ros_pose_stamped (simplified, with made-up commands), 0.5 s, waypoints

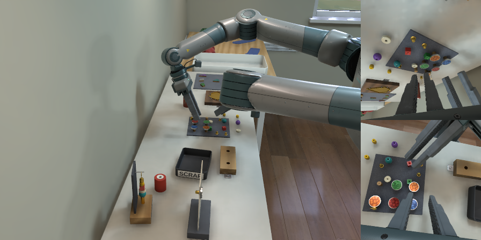R 623 -299 88, -41 10 -91, 4 100 9, 36. L 531 -325 97, 49 -54 -69, 74 67 0, 15. Base. Camera 557 960 722, 9 -88 -46, -99 -11 1
right_pose: {position: {x: 0.6233, y: -0.2992, z: 0.0882}, orientation: {x: -0.008, y: -0.976, z: -0.048, w: 0.211}}
right_gripper: {position: 0.0363}
left_pose: {position: {x: 0.5314, y: -0.3247, z: 0.0965}, orientation: {x: 0.370, y: 0.840, z: -0.161, w: 0.362}}
left_gripper: {position: 0.0148}
base: {forward: 0.0000, left: 0.0000, turn_left: 0.000}

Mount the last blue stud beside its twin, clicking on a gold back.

right_pose: {position: {x: 0.6311, y: -0.3161, z: 0.0602}, orientation: {x: 0.010, y: -0.966, z: 0.000, w: 0.260}}
left_pose: {position: {x: 0.5261, y: -0.4269, z: 0.0526}, orientation: {x: 0.371, y: 0.818, z: -0.181, w: 0.400}}
base: {forward: 0.0000, left: 0.0001, turn_left: 0.000}
